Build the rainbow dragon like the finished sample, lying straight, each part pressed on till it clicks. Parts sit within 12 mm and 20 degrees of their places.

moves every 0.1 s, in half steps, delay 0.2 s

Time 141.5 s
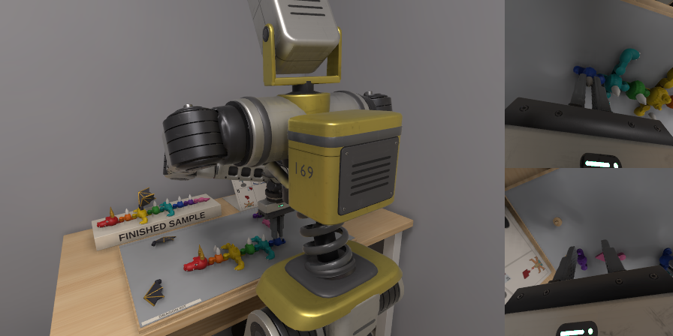C516 R516612511500600500547500412043e583533497 L514620459500600500415500448011e449547431

hold
R497500500 L500498500
R477504499 L500490500
R454508496 L499478499
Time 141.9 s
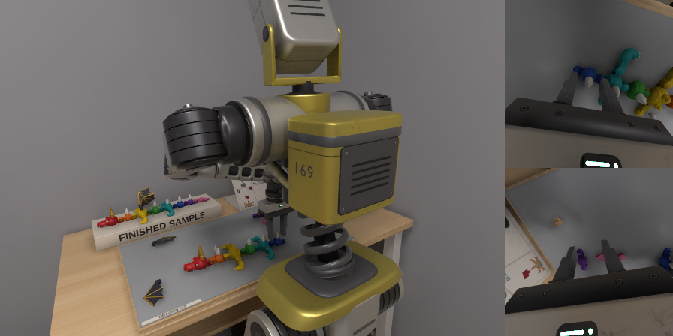C516 R516612511500600500547500412043e583533497 L514620459500600499415499448038e450548431

R430512493 L490462498500504500500
R415514492 L475452496500510500500
R427512493 L438464488500524500500
R449510494 L405482480500536500500
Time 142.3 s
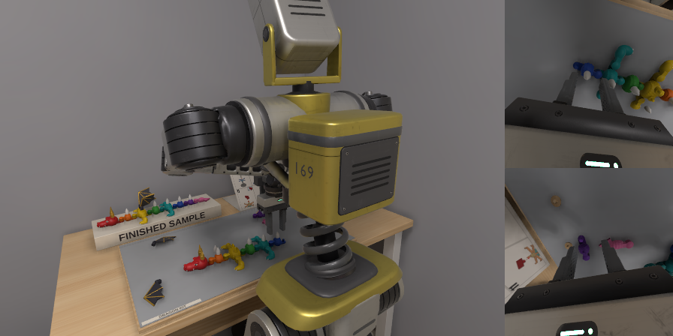C516 R504614510500600500547500412043e574536498 L512613459500600500413500450038e448545432

R473504497 L392492478500542500500
L392492478500544500500
L391492476497544500500
L389494478497544500500
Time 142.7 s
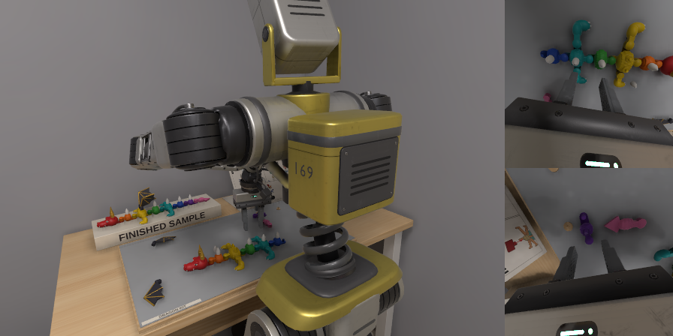C516 R495615509500600500547500412043e562538497 L492609455500600500403500476038e432538424

L392494478500542500500
L398492478500540500500
L418494482499534501500
L441496488499524501500
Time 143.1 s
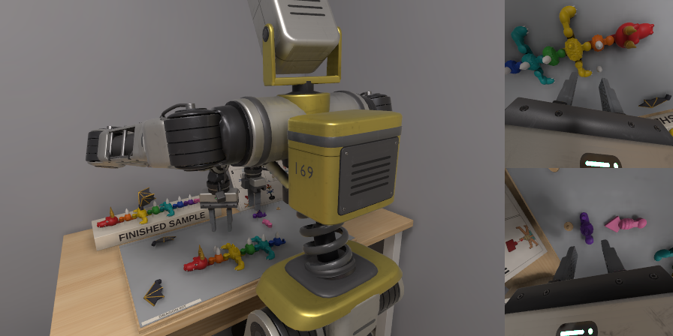C516 R495615509500600500547500412043e562538497 L468607450500600500400500508038e415532409

L471498494500514500500
hold
L499500501
hold
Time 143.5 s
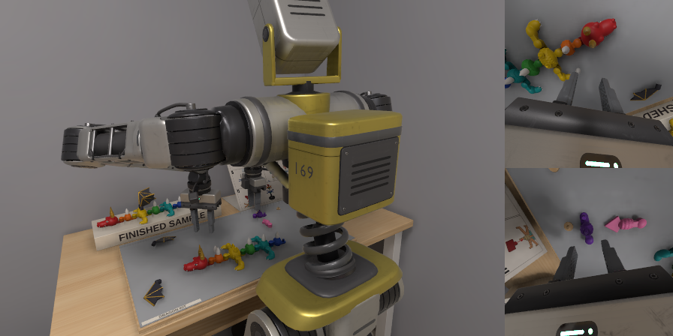C516 R495615509500600500547500412043e562538497 L457606447501600500403501524038e409528399

R500504500
R500512500
R500522500
R500532500
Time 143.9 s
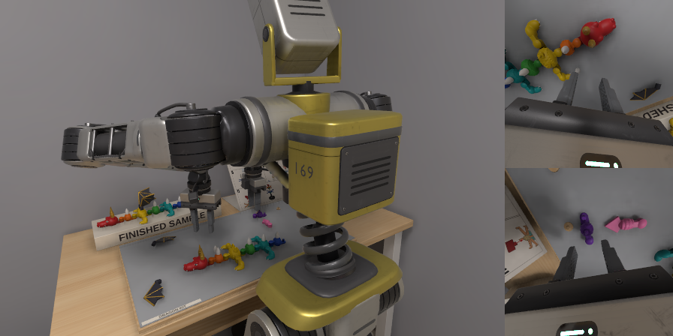C516 R495616509500600500547500412043e562538497 L457606448500600500403500524038e409528399

R500536500
R500530500
R501520499
R500512500
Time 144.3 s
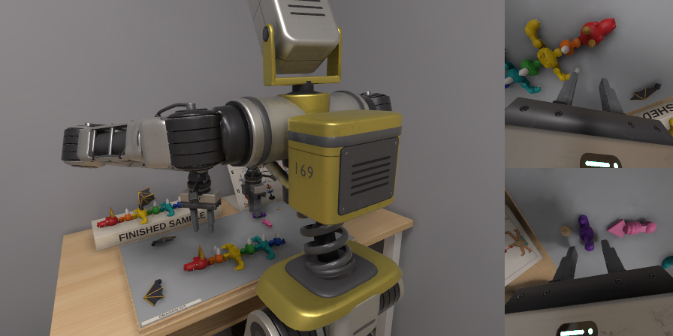C516 R495623509500600500547500412043e561541496 L457606448500600500403500523038e409528399

R499508499500500500460
R499504499500500500460
R500502500500500500466
R501500501
